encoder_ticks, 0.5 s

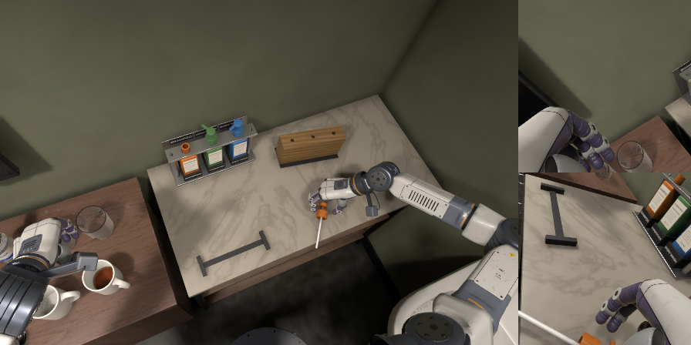R joints 41 74 -63 101 107 -47 -41, 447 -319 52, -16 10 -98, 59 80 -2, 46, tips 15 17 124, 24 77 125, 6 77 125, -10 40 66, -21 39 60. L joints 83 76 -61 124 75 -77 49, 499 301 347, 7 -11 -99, -100 0 -7, 24, tips 15 -27 124, 21 -66 126, 4 -66 125, -13 -67 121, -28 -69 110. Torso joints 725. Camera 219 86 1055, 37 -24 -90, -39 -92 8
2510,2893,1330,3195,3264,1513,1577,46,15,17,124,24,77,125,6,77,125,-10,40,66,-21,39,60,2994,2917,1350,3457,2897,1175,2610,24,15,-27,124,21,-66,126,4,-66,125,-13,-67,121,-28,-69,110,725

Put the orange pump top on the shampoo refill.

2483,2870,1319,3174,3253,1539,1559,46,15,17,124,24,78,125,6,78,126,-10,40,66,-21,39,60,2994,2918,1350,3457,2897,1175,2610,24,15,-27,124,21,-67,126,4,-67,125,-13,-67,121,-27,-69,110,725
